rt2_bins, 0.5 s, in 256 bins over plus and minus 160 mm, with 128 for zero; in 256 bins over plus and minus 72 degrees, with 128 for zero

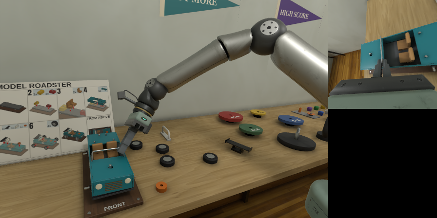R 679 -88 951, 37 55 -75, 48 -80 -36, 3. Base. Camera 504 402 1250, 10 -95 -31, -99 -11 3

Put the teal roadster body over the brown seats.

0 130 130 126 126 131 128 255 128 128 128
